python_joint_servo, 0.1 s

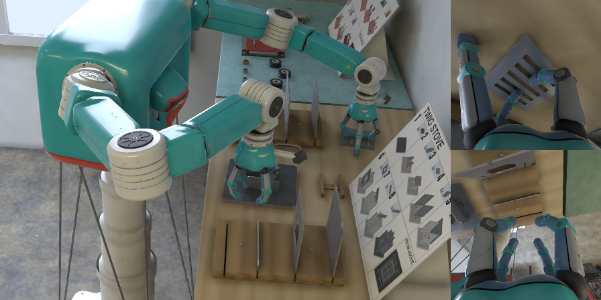R joints 80 73 -65 120 -79 91 22, 388 -264 199, 0 1 -100, -73 -68 -1, 44, tips 0 -29 123, 29 0 123, 0 29 123, -28 0 123. L joints 65 43 -63 54 -102 81 24, 584 341 1, 0 0 -100, 100 3 0, 20, tips 0 17 111, 91 0 113, 0 -17 111, -92 0 112. Torso joints 479. Base. Camera 561 -1357 1021, -18 82 -55, 97 24 5
right.servo_j([1.397, 1.267, -1.131, 2.097, -1.384, 1.589, 0.387])
right.gripper.move(0.044)
right.move_thumb(0.000, -0.029, 0.123)
right.move_index(0.029, 0.000, 0.123)
right.move_middle(0.000, 0.029, 0.123)
right.move_ring(-0.028, 0.000, 0.123)
left.servo_j([1.126, 0.746, -1.099, 0.937, -1.774, 1.411, 0.412])
left.gripper.move(0.020)
left.move_thumb(0.000, 0.017, 0.111)
left.move_index(0.091, 0.000, 0.113)
left.move_middle(0.000, -0.017, 0.111)
left.move_ring(-0.092, 0.000, 0.112)
torso.move(0.479)
base.move(0.000, 0.000, 0.000)

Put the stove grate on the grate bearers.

right.move_ring(-0.029, 0.000, 0.123)
left.servo_j([1.128, 0.752, -1.098, 0.946, -1.772, 1.417, 0.417])
left.gripper.move(0.005)
left.move_thumb(0.000, 0.010, 0.106)
left.move_index(0.086, 0.000, 0.117)
left.move_middle(0.000, -0.005, 0.103)
left.move_ring(-0.087, 0.000, 0.116)
